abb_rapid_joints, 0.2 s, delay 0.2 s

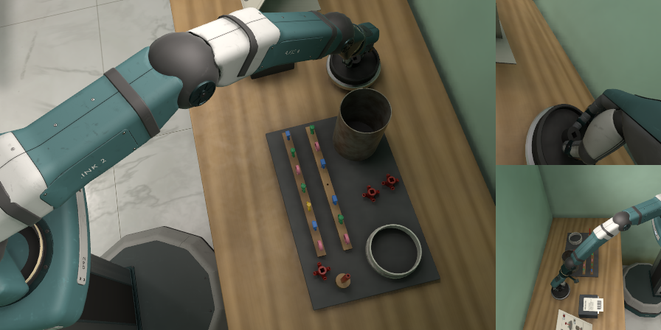R joints -27 84 45 14 0, 725 360 51, 0 0 -100, 89 46 0, 12, tips 16 27 124, 15 63 126, 6 45 63. Torso joints 791. Base. Camera 418 -187 945, 1 36 -93, 97 -22 -8
MoveAbsJ [-27.3,83.8,45.0,14.1,0.2], vmax, fine, tool0;
g_MoveTo 11.7;
Set_thumb [15.9,27.2,124.3];
Set_index [15.5,62.9,125.9];
Set_middle [6.2,45.1,62.7];
Set_torso [790.6];
Set_base [0.0,0.0,0.0];

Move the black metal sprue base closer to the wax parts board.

MoveAbsJ [-27.1,66.5,75.8,0.7,0.0], vmax, fine, tool0;
g_MoveTo 0.0;
Set_thumb [17.2,47.4,118.1];
Set_index [19.2,39.8,117.1];
Set_middle [6.2,45.1,62.6];
